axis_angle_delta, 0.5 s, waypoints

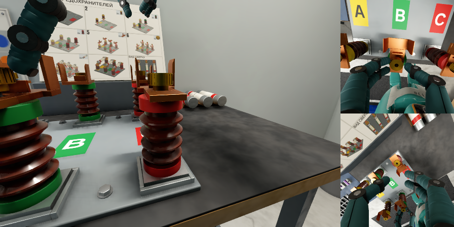R 569 -148 293, 1 -1 -100, -70 -71 0, 30, tips 0 -24 145, 12 23 146, -12 23 146. L 349 37 155, -1 1 -100, -14 -99 -1, 28, tips 0 23 145, 12 -22 146, -12 -23 147. Base. Camera 180 -43 142, 85 -44 -29, -46 -89 0

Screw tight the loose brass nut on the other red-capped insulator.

right position: 0.0 0.1 -3.1; rotation: -0.01 0.01 1.00 59.6; thumb: 0.0 0.1 0.0; index: 0.0 0.0 0.0; middle: 0.0 0.0 0.0
left position: 0.0 0.0 0.0; gripper: 2.9; thumb: 0.0 0.0 0.0; index: 0.0 0.0 0.0; middle: 0.0 0.1 0.0
base: 0.0 0.0 0.0
